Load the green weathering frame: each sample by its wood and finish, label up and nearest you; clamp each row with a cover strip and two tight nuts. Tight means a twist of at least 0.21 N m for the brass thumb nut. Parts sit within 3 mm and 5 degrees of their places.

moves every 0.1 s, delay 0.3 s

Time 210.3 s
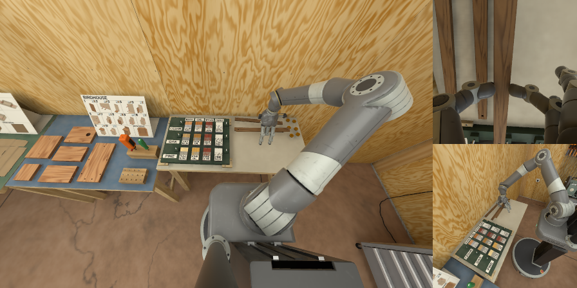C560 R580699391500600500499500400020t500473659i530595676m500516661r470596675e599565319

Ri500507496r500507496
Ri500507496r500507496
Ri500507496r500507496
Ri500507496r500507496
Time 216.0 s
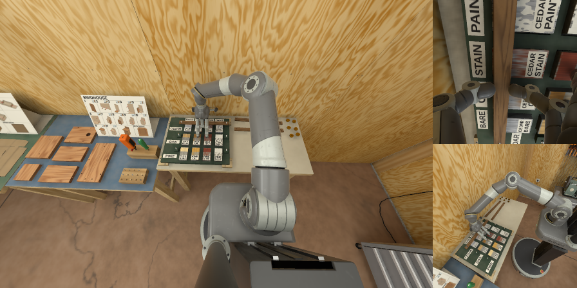C560 R479710415500600500495500400020t500473659i530614665m500516661r470615665e540589356

R503499499
R502499500
R501500502
R500500501
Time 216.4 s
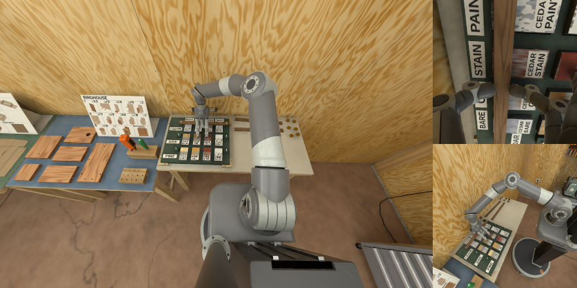C560 R479709415500600500495500400020t500473659i530614665m500516661r470615665e540588356

R499500498
R501500499
R503500500
R502501501
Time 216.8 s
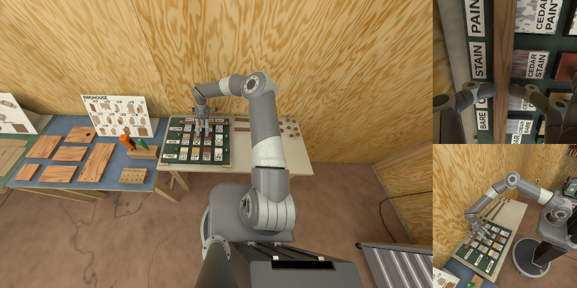C560 R479710415500600500495500400020t500473659i530614665m500515661r470615665e540589356

R501501500
R500501500
hold
hold
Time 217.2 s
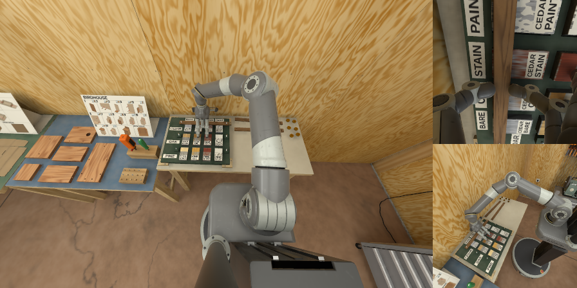C560 R479710415500600500495500400020t500473659i530614665m500516661r470615665e540589356

Rt500504498i500503498m500494497r500503498
Rt500501500i500499500m500499500r500499500
Rt500498500i500499500m500501500r500499500
Rt500497500i500499501m500503500
Rt500495500m500505500
Rt500493500i500503498m500512500r500503498
Rt500498500i500506495m500510500r500505496
Rt500502499i500508494r500506496
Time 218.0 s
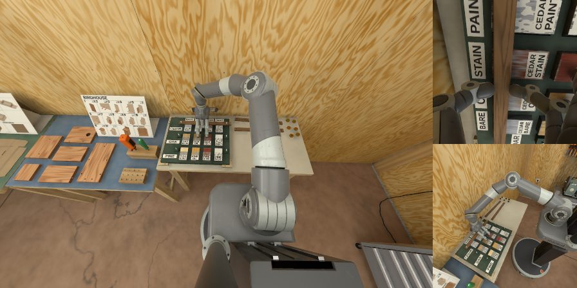C560 R479710415500600500495500400026t500469659i530614665m500519661r470615664e540589356

Ri500507494m500502499r500506495
R500499500i500505496r500505496
R500497500
R500493500r500502498
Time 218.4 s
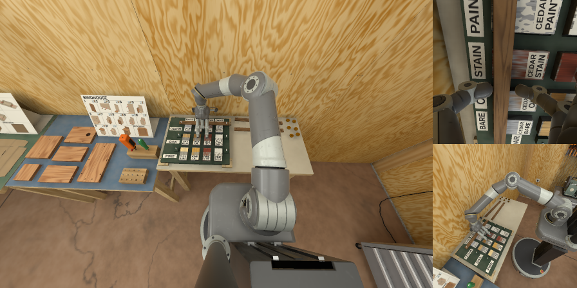C560 R479710415500600500495500400035t500469658i530622659m500527661r470621660e540589356

R502486500
R505478499
R515475498
R530478498r500501500
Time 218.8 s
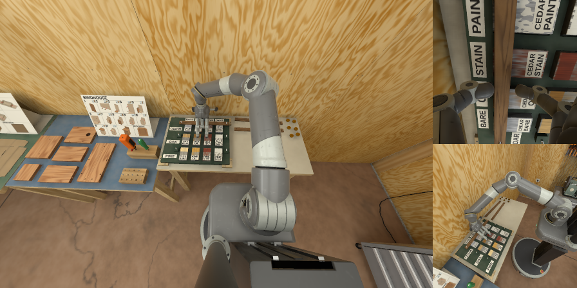C560 R480707415500600500495500400033t500470658i530624657m500527660r470624657e540587355

R543485497
R549492497
R550497496e535490490
R551499496
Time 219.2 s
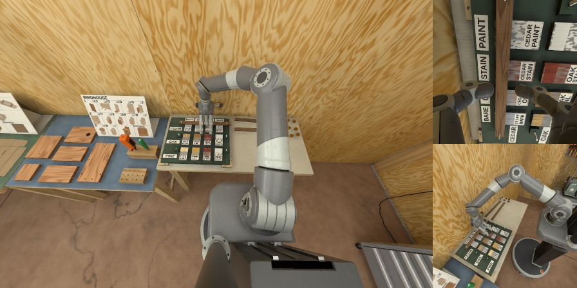C560 R492697414500600501495501400034t500470658i530624657m500527660r470626656e549577351

R551500496499501500500
R551500496
R550500496
R551500497
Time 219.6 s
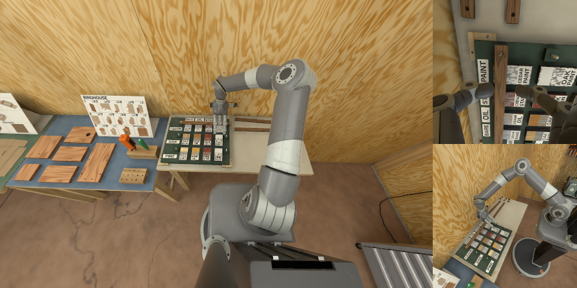C560 R517697411500600500494500400034t500470658i530624657m500527660r470625657e564573346

R551500497
R551500496e529499485
R551500496500501500500
R551500496
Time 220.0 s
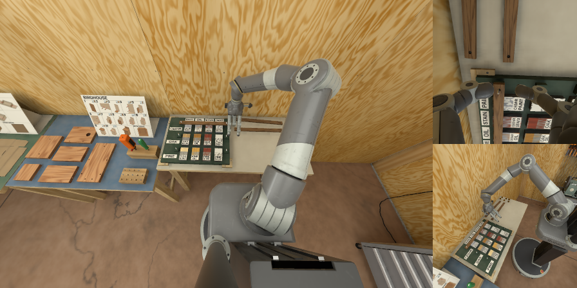C560 R536697410500600500494500400034t500470658i530624657m500527660r470625657e576570340

R551500496
R551501496
R549505496
R546512497e526514490
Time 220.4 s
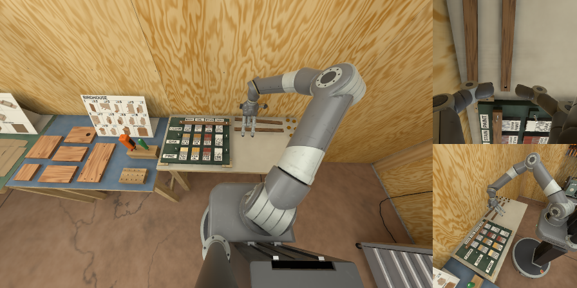C560 R559696408500600500494500400034t500470658i530624657m500527660r470625657e588570333

R536519498e527522493
R521524498500501500500e517521499
R508522500e506516504
R501516500e501510505
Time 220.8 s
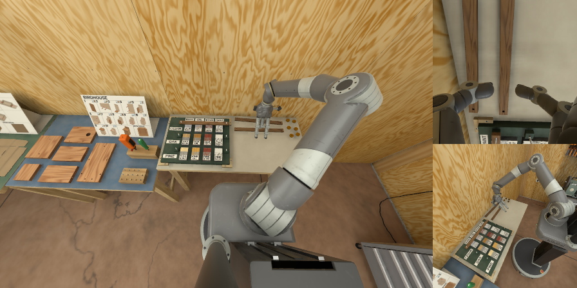C560 R580703406499600500493500400034t500470658i530624657m500527660r470625657e598575328

R500509499e500505503
Re500501501
R500501500
hold
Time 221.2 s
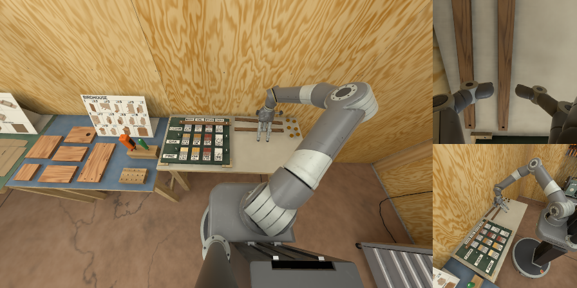C560 R581709406500600500493500400034t500470658i530624657m500527660r470625657e600580329

hold
R500504500
R499510500
R499514500
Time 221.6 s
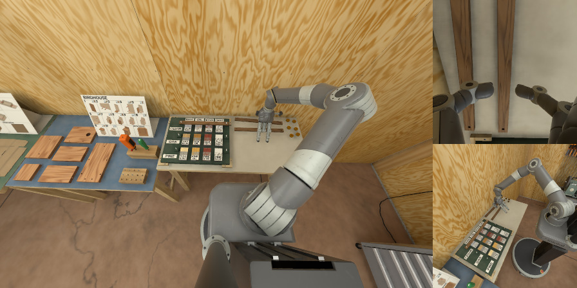C560 R581709406500600500493500400034t500470658i530624657m500527660r470625657e600581329

R499515500
R500514500
R500513500
R500510499
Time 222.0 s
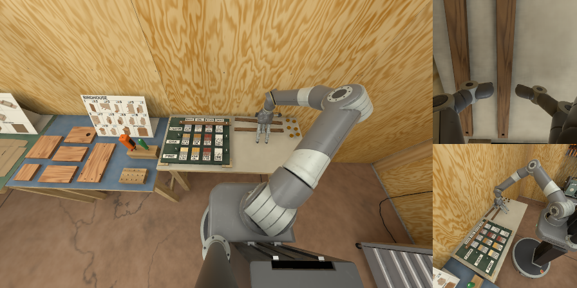C560 R580716406500600500493500400034t500470658i530624657m500527660r470625657e600584331

R500506499
hold
hold
hold
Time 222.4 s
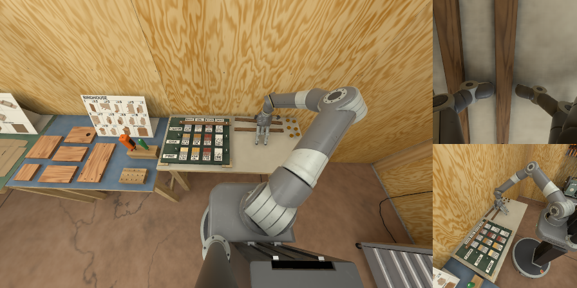C560 R581719406500600500493500400034t500470658i530624657m500527660r470625657e600587332

Rt500505500m500495500
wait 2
Rt500503500m500495500
Rt500503500m500496500
Rt500503500m500496500
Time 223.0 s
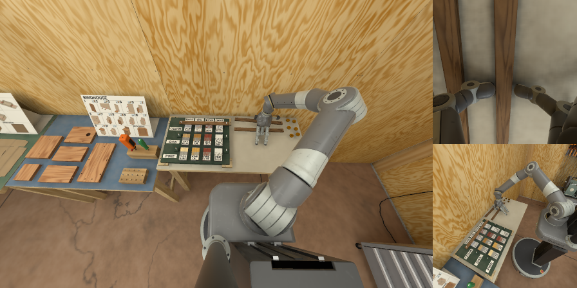C560 R581719406500600500493500400026t500474658i530624657m500523660r470625657e600587332

Rt500499500m500500501
Rt500501498i500499501m500496498r500499501
Ri500494505r500496503
Rt500503499i500493506m500494498r500495505
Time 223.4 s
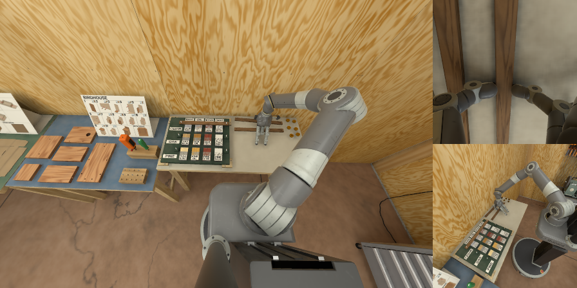C560 R581719406500600500493500400021t500475658i530624658m500519660r470624657e600587332

Ri500492506r500495504
Rt500504499i500492506r500492506
R500500500t500505498i500492506m500493497r500492506
R500499500t500506498i500493505m500492497r500492506
R500498500i500492505m500491496r500492505
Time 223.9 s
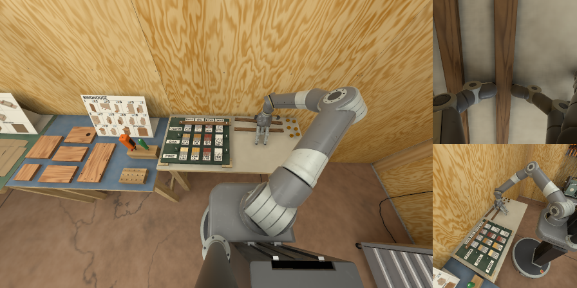C560 R581719406500600500493500400021t500475658i530615664m500519660r470618662e600587332

R500496501t500507497i500492505r500492505
R500494501i500492505m500489495r500493504
R500492500t500508496i500492505r500492505
R500489499i500493504r500492504
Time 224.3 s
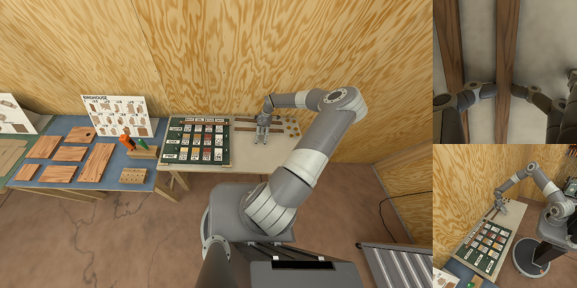C560 R580718406500600500493500400020t500476658i530608670m500519660r470608669e600586332

R500485499
R500482500i500497501r500495502
R500479500i500497501r500496502e501489493
R500478500e501489493
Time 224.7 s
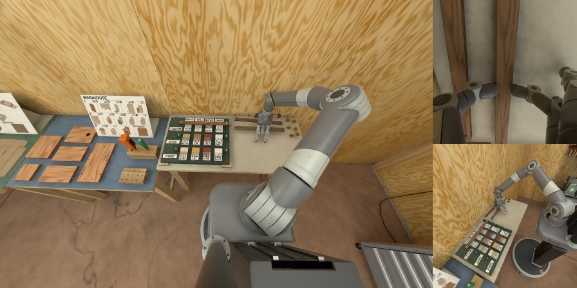C560 R580712406500600500493500400019t500476658i530599675m500519660r470598674e600583331

R500478500i500497501e500489494
R499482500e502493494
R500485500e505497493
R501490500e505500495
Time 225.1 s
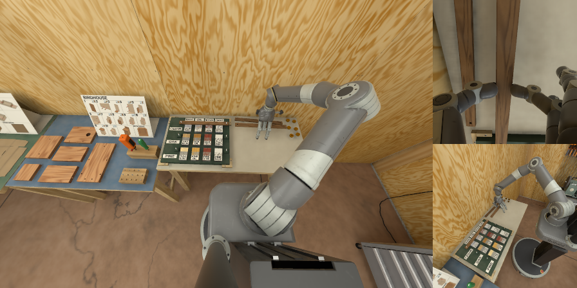C560 R580704406500600500493500400019t500476658i530596676m500519660r470595676e600577328

R500495500e502501499
Re500500500
hold
hold
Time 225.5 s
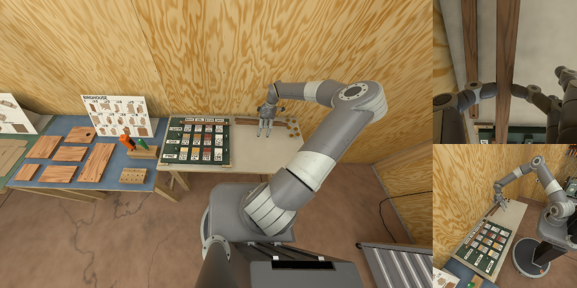C560 R580699406500600500493500400019t500476658i530594676m500519660r470595676e602577326

Ri500507496m500488494r500507496
hold
Ri500507496r500507496
Ri500507496r500507496
Ri500507496r500507496
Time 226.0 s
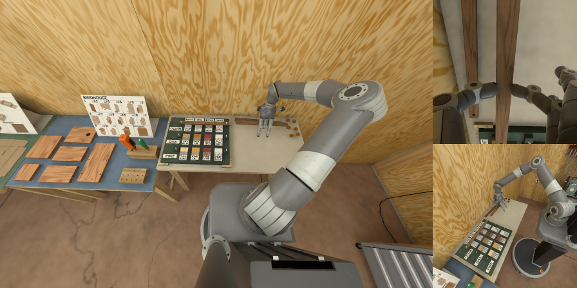C560 R580700406500600500493500400020t500476658i530599674m500519661r470600674e602576326

Ri500507496r500507496
Ri500507496r500507496
Ri500507496r500507496
hold
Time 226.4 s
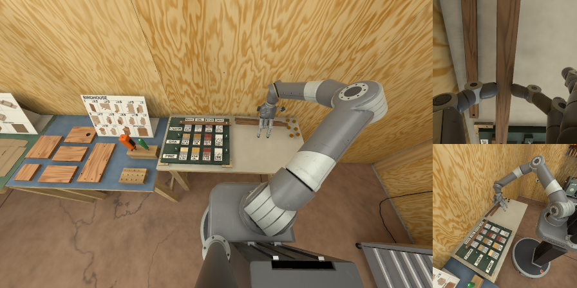C560 R580700406500600500493500400020t500476658i530607669m500519661r470607669e602576326

hold
R494499499
R487498498
R477498496
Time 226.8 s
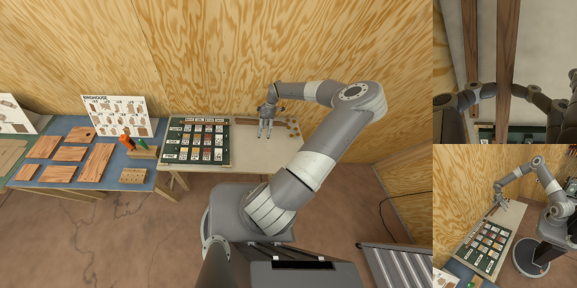C560 R580700406500600500493500400020t500476658i530613666m500519661r470614665e602576326

R469499494
R460499492e488495508
R453499491e485495509
R451500491500499500500e482495511
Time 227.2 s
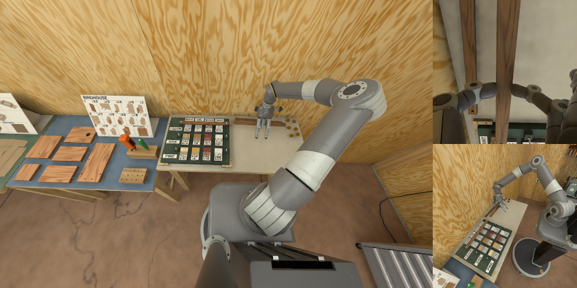C560 R571699404500600500493500400020t500476658i530613666m500519661r470615665e598574327

R451500491e480496512
R451499491e479496513
R451499491e479497513
R451500491e478499513
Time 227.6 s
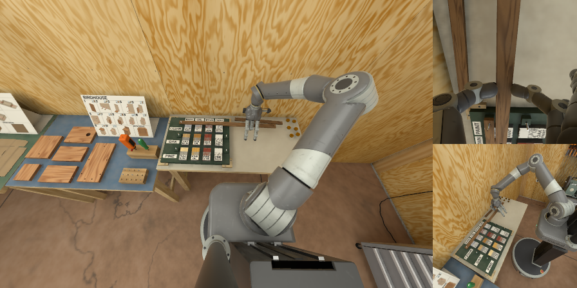C560 R550699401500600500493500400020t500476658i530613665m500519661r470615665e591572332

R451500491e476500513
R451499491500499500500e475500513
R451499490e474501513
R451500490e473502513
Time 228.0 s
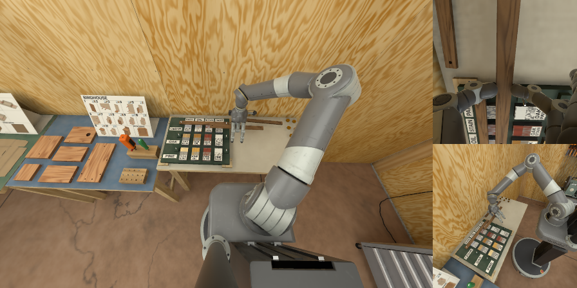C560 R531699397500600500493500400020t500476658i530613665m500519661r470615665e581571338

R451500491e472503513
R451499491e471504513
R451499491500499501500
R453500491
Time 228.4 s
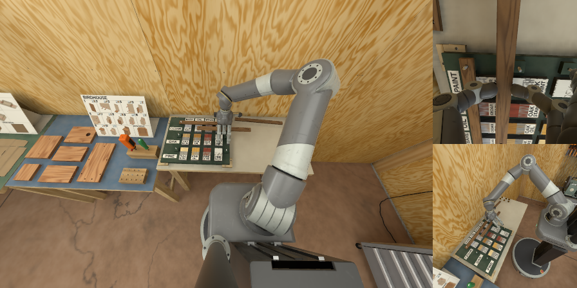C560 R506699393500600500494500400020t500476658i530613665m500519661r470615665e569572344

R458501492
R465502494
R474503495
R486504497500499500500
